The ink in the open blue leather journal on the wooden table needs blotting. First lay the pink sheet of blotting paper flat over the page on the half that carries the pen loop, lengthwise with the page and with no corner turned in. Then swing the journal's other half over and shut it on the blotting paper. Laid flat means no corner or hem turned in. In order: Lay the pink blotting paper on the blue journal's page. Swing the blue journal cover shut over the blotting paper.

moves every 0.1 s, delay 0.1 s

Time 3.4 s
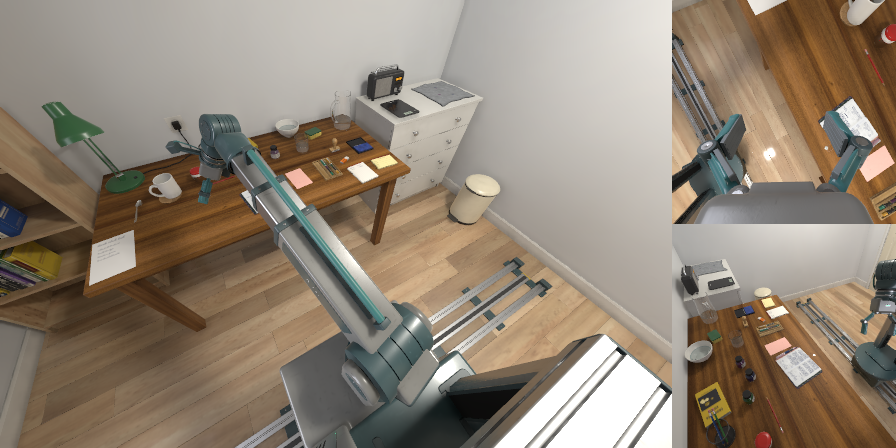C551 R401619378447585505493490599096e446581358

hold
B500501496
B500505485
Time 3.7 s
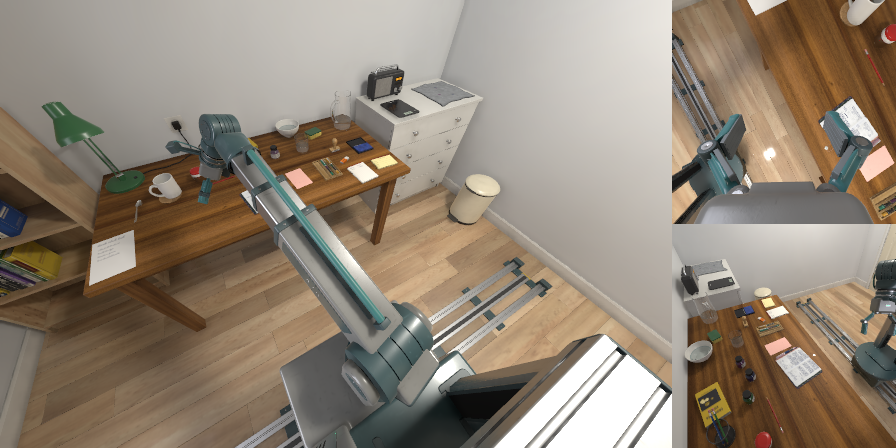C551 R401619378447585505493490599096e446580358

B500510470
B500514455
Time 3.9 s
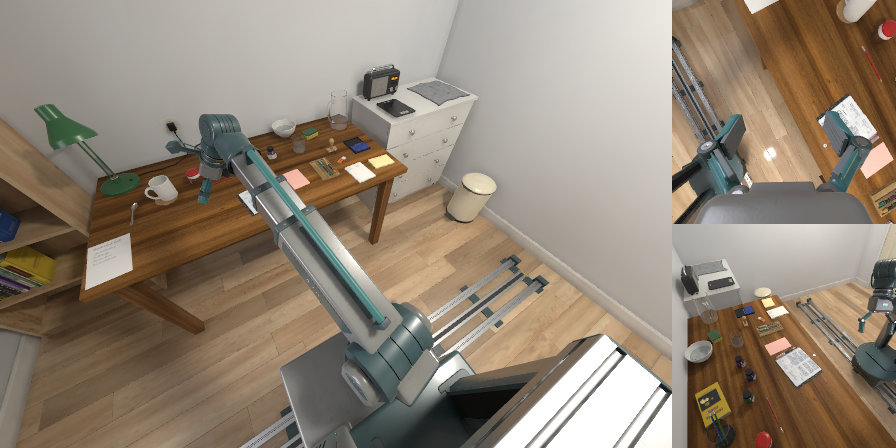C551 R400619378447585505493490599096e445581357

B499518443
B498521435
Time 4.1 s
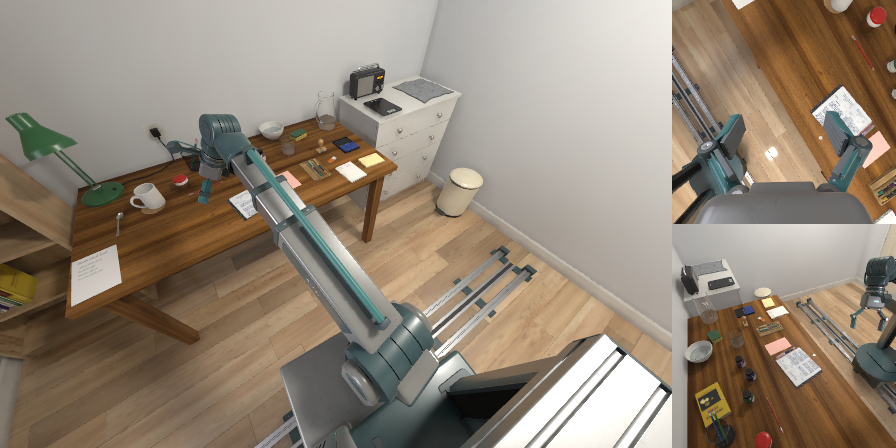C551 R401619378447585505493490599096e445581356

B497523430
B496523427
